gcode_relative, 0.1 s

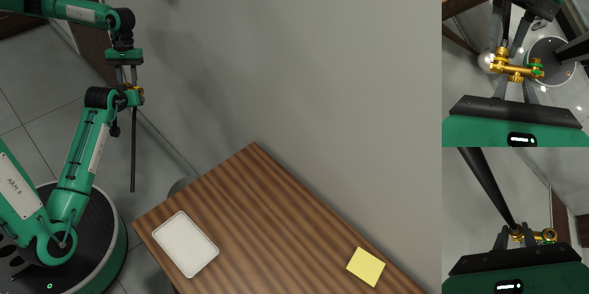R 477 -149 126, 60 44 -67, -73 64 -24, 30. L 492 -74 128, -28 -34 -90, -78 63 0, 33. Camera 183 -947 891, 39 48 -78, 77 -63 0

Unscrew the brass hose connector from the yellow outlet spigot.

T1 G91 G1 X0.0 Y-0.1 Z-0.2 A-6.9 B-7.8 C0.3 S17.1
T2 G91 G1 X0.0 Y0.0 Z0.0 A0.0 B0.0 C0.0 S17.4
